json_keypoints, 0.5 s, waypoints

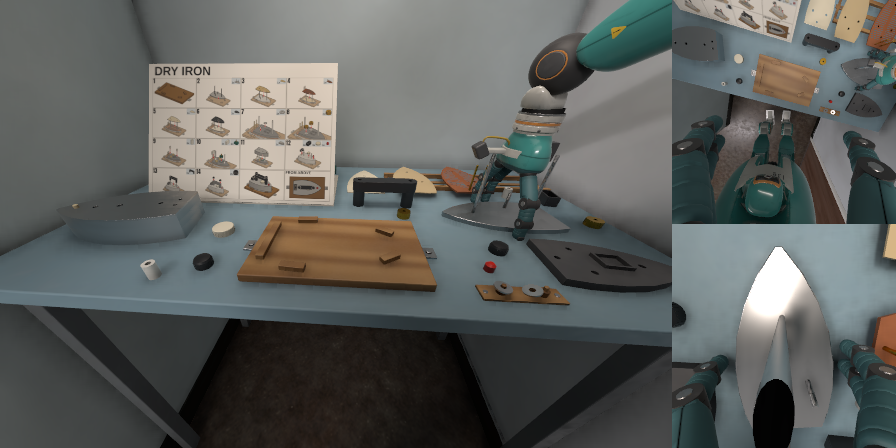R 536 -381 14, 1 0 -100, 98 -20 1, 122, tips 0 -71 145, 12 68 147, -12 68 147. L 436 -49 405, 0 0 -100, 0 -100 0, 126, tips 0 75 145, 12 -74 147, -12 -74 147. Base. Head -8 32. Camera 196 -12 227, 84 -12 -53, -14 -99 0
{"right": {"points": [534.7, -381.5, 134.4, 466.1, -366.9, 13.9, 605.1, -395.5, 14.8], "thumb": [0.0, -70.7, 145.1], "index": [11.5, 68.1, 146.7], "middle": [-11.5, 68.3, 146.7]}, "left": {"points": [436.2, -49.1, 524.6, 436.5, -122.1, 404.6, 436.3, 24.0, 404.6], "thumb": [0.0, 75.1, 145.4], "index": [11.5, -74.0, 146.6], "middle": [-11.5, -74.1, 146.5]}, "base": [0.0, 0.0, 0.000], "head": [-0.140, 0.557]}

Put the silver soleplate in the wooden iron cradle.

{"right": {"points": [532.6, -381.1, 132.4, 478.8, -369.5, 11.4, 590.6, -392.6, 13.3], "thumb": [0.0, -54.9, 145.6], "index": [11.5, 53.3, 146.5], "middle": [-11.5, 62.3, 146.5]}, "left": {"points": [436.5, -49.4, 524.9, 436.8, -122.4, 404.9, 436.6, 23.7, 404.9]}, "base": [0.2, 0.1, 0.000], "head": [-0.141, 0.556]}
